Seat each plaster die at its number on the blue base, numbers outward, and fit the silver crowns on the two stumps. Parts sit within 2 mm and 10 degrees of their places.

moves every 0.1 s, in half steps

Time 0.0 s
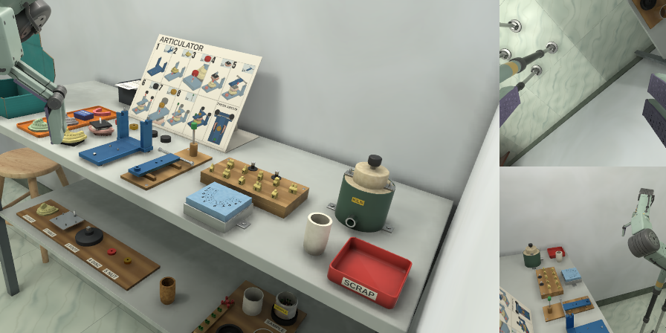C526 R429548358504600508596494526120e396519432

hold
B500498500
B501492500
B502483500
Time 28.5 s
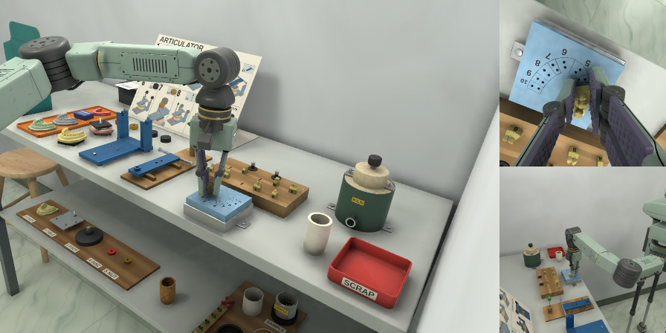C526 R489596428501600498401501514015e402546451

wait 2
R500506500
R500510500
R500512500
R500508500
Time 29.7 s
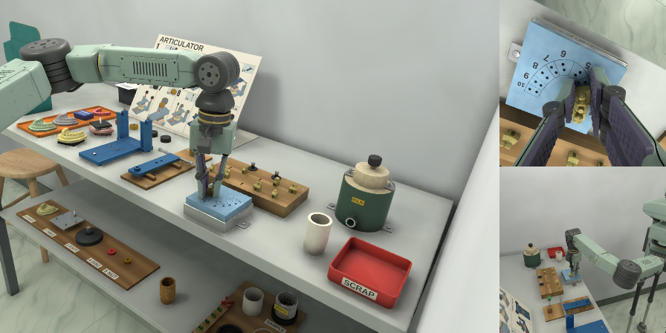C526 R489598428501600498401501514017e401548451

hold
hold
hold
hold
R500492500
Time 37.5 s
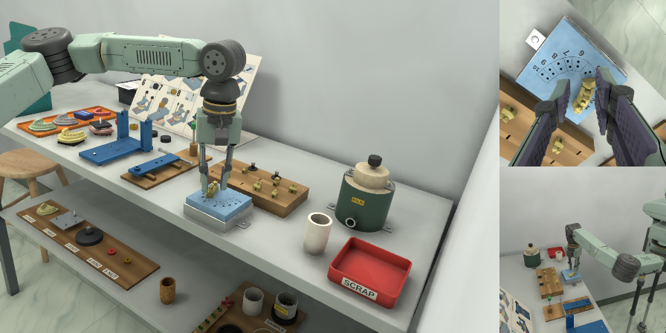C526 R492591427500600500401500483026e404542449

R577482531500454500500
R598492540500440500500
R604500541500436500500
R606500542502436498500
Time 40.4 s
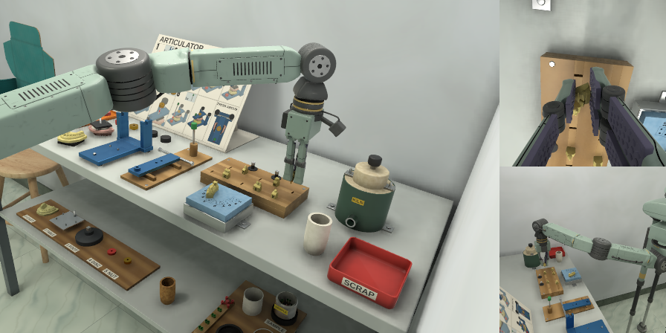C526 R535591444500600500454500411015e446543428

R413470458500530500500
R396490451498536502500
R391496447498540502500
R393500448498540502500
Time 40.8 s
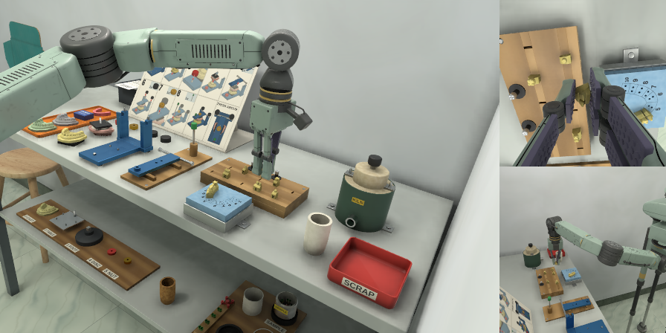C526 R517586436501600501436501423015e425537441

R395502448498538502500
R400508451497536503500
R411518458497532503500
R439530470498522502500
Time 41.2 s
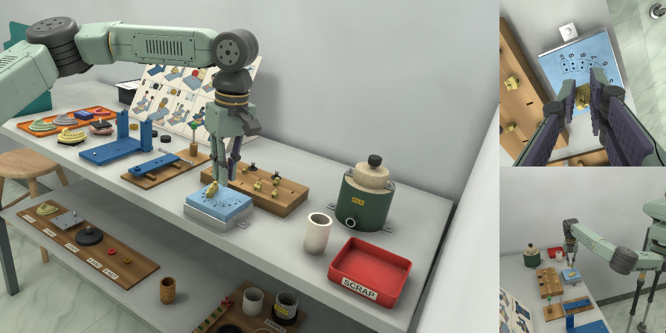C526 R494587425501600501417501444015e407537447

R470538485498512502500
R491536494
R498528498
R500514502
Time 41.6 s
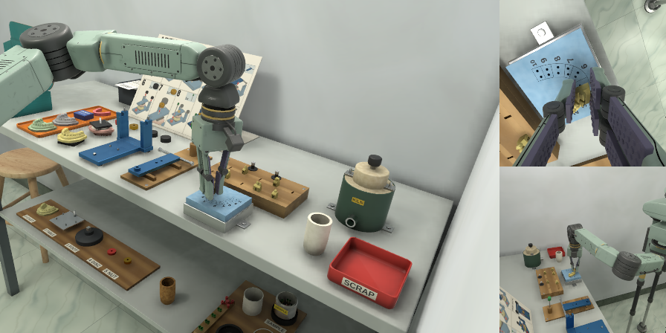C526 R491594423500600500414500449015e404540449

hold
R500502502
hold
hold
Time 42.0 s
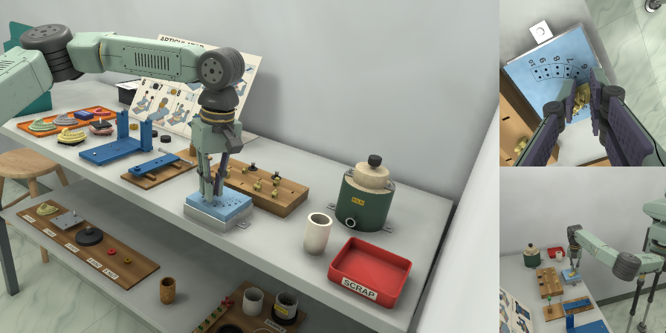C526 R490595423500600500414500449015e404541449

hold
R500500500502500498500
R500502500504500499500
R500504500
R502508500
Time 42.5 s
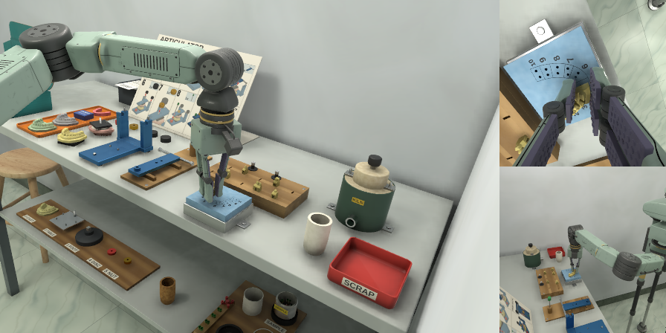C526 R490595423501600502414501449015e404540449

hold
hold
R500500500500500498500
hold
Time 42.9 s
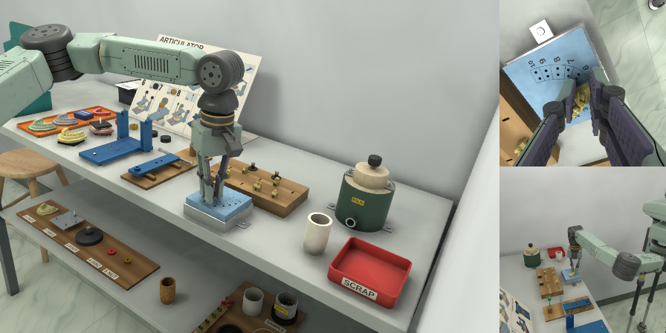C526 R491596423501600502414502449015e404540449

hold
R500506500
R500510500
R500512500
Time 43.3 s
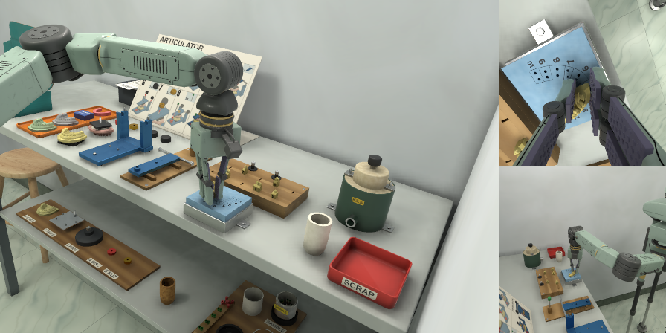C526 R491597423501600502414502449015e404541449

R500508500
R500506500
hold
hold
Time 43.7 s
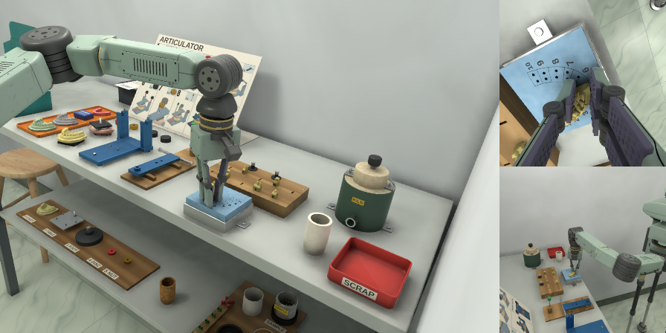C526 R491598423501600502414502449015e404541449

R500502500500500500512
hold
hold
hold
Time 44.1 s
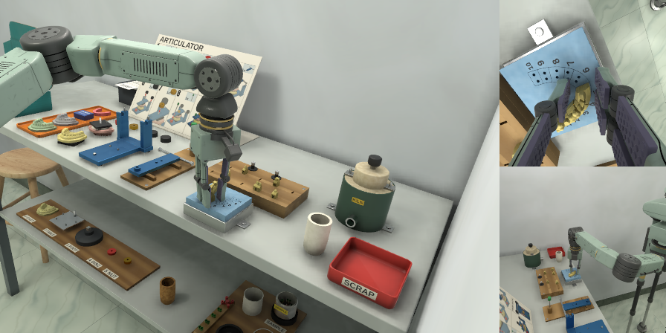C526 R491598423501600502414502449026e404541449

hold
hold
R500490500
R500474500
R508460508500496500500
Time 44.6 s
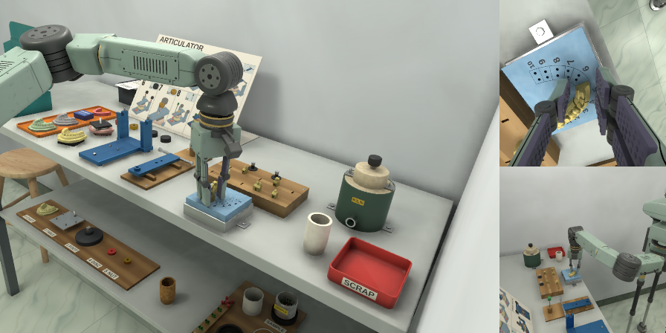C526 R491596423501600502414502449027e404540449

R522460519500492500500
R548470535500484502500
R572484555498474502500
R589496569498468502500
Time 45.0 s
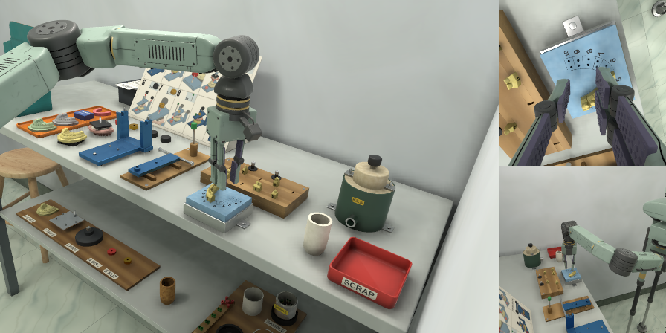C526 R499589430500600501420501440027e411538446

R591506571500468500500
R577518560500472500500
R555534541500480498500
R532544523500488498500
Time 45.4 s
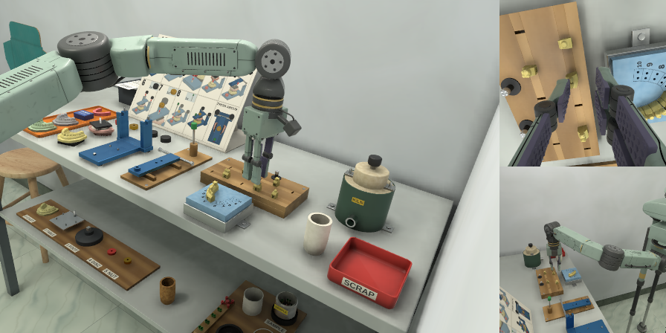C526 R515593442499600499433499426027e425542442

R514544511
R503532503
R500524500
hold
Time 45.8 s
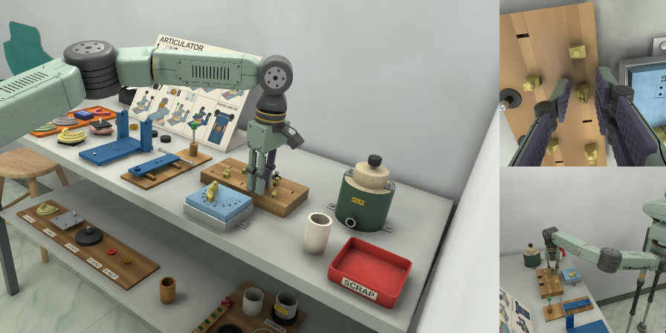C526 R517600443500600500435500424027e427545442

R500506502
hold
hold
hold
R500500498500500500482
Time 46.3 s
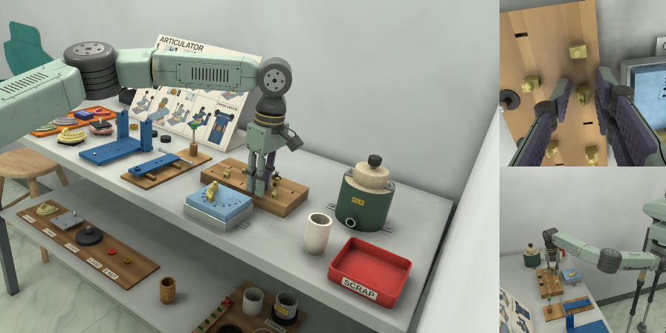C526 R517600443500600500435500424027e426546443

hold
hold
hold
hold
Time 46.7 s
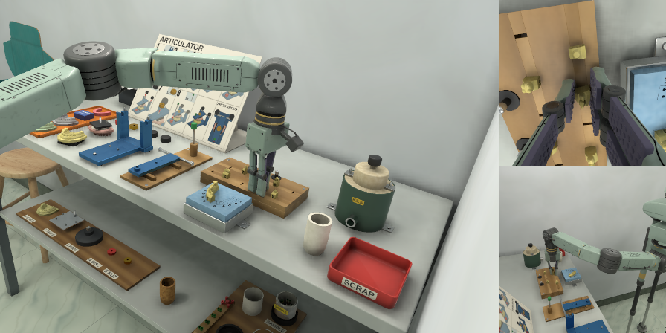C526 R517600443500600500435500424015e426546443

hold
R500490500500500500493
R500474500
R495454497500496500500
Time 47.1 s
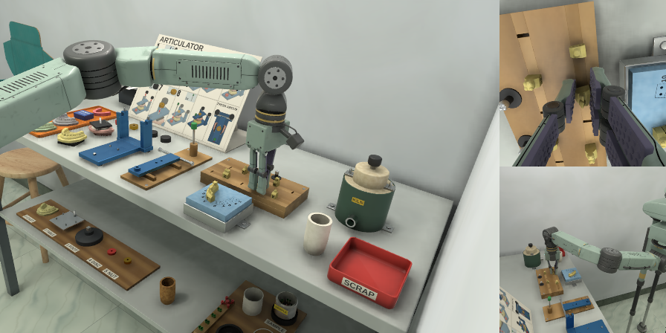C526 R517598443500600500435500424015e426544442

R486440489500490500500
R473440474500478500500
R455454455500464500500
R437474441500452500500
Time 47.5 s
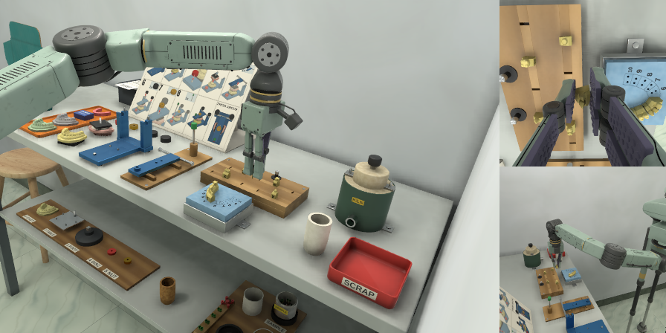C526 R511587438501600500447500415015e421538442

R429490433500446502500
R431506434498448502500
R440518440498454502500e455508517
R456528458498466502500e473528519
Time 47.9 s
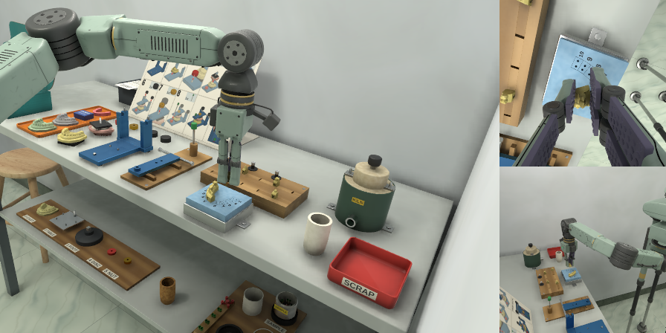C526 R498587425501600501479501402015e409533445

R478534479498480502500e488534516
R493534492
R498528498
R500516500
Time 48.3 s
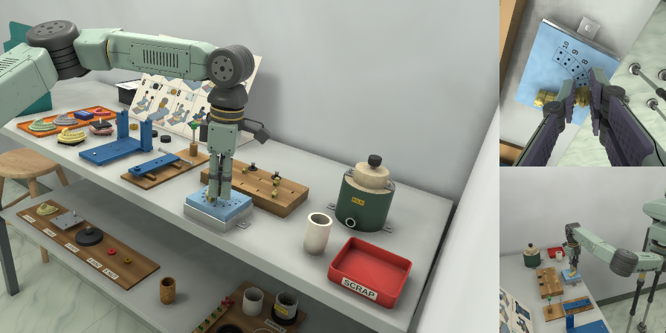C526 R495594422500600500488500401015e408538447

R498508502
hold
hold
hold
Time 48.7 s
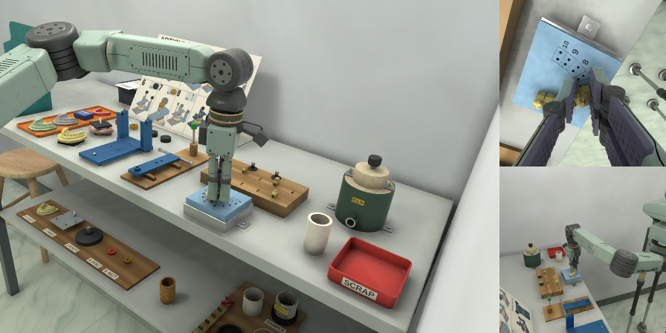C526 R494595422500600500488500401015e408539447

hold
hold
R500500500501500496500
R500502500501500494500
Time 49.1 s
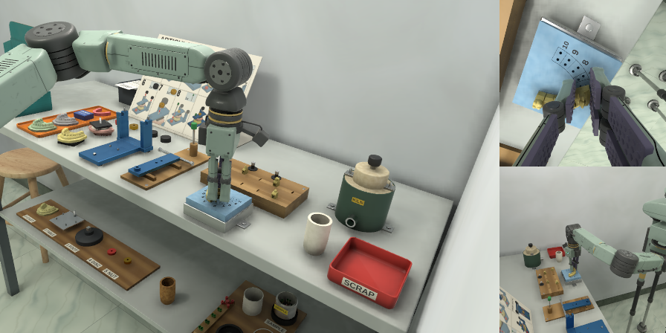C526 R494595422501600500488500401015e407539448

R500506500
R500508498
R500506500
hold
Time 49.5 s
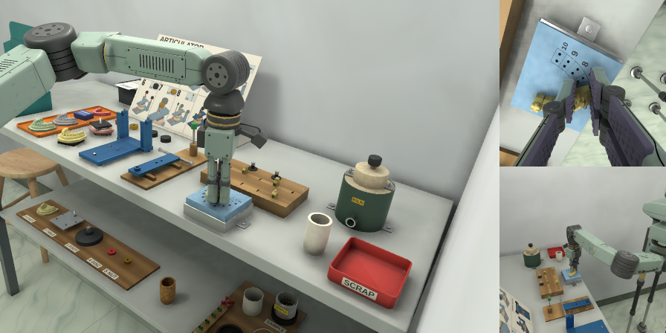C526 R494596422503600500488501401015e406539448

hold
R500500500
R500502500
R500506500
R500510500
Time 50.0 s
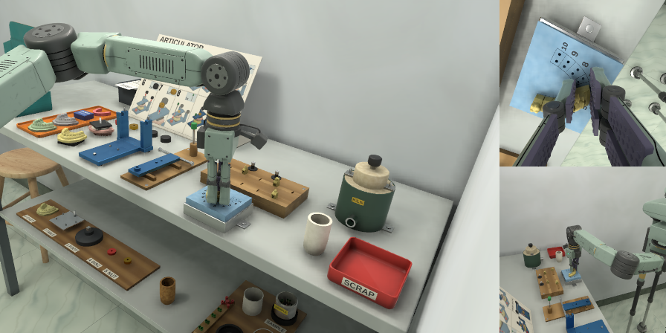C526 R494597422502600500488501401015e406540448

R500510500
R500508500
hold
R500502500
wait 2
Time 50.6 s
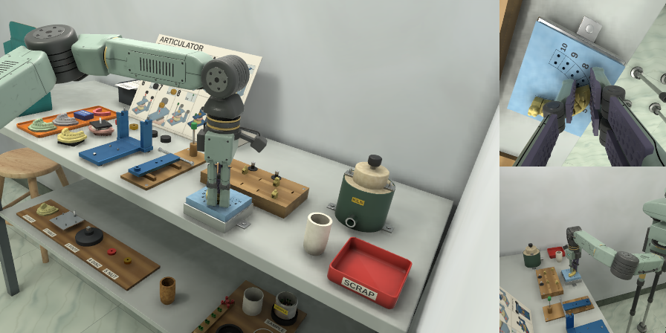C526 R494598422502600500488501401015e406540448

R500502500500500500512
hold
hold
hold
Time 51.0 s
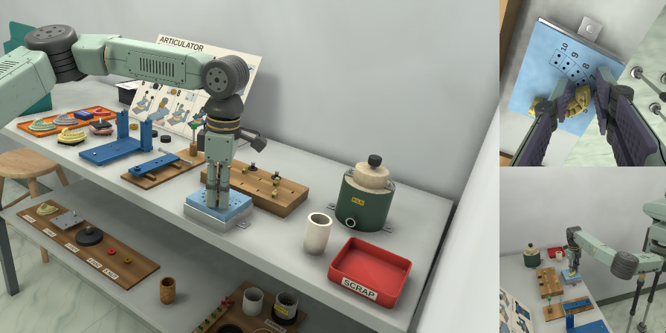C526 R494598422502600500488501401027e407540448

hold
hold
R500492500
R500474500
R504460509500504500500
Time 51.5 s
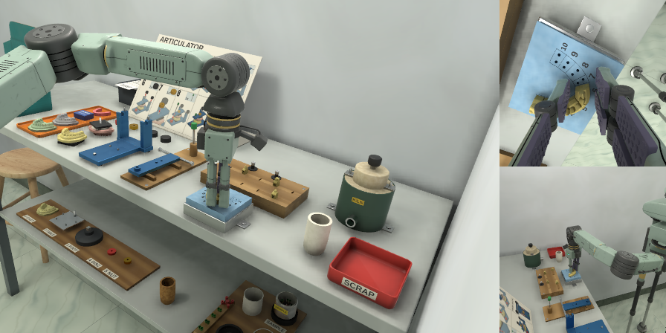C526 R494596422502600500488501401027e406540448

R509460526500512500500
R519472553500526500500
R529484582500540502500
R535492602500548502500
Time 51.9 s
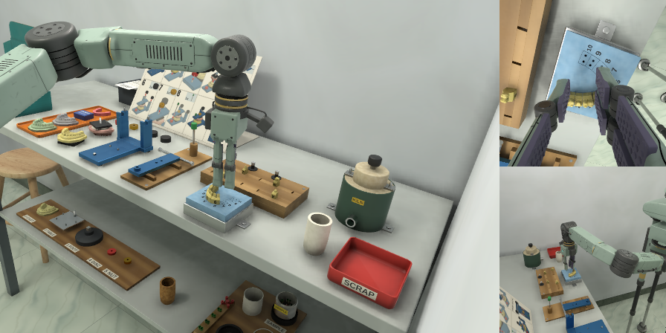C526 R498590432502600500471500404027e408539447

R537498611502552502500
R537504611502552500500
R538510607502552500500
R531520591504544501500
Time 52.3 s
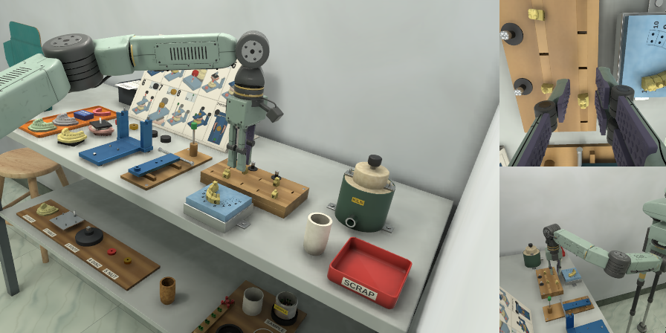C526 R505590454500600499439499421027e417544446

R521534562504530501500
R511542533502516500500
R505540513502506498500
R502532502
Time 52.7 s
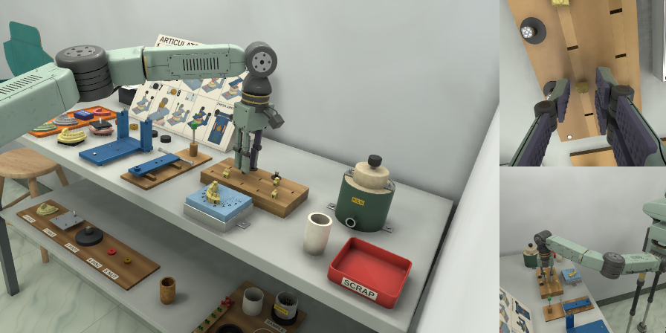C526 R508597463500600499428499430027e421548446

R500522500
R500512500
hold
hold
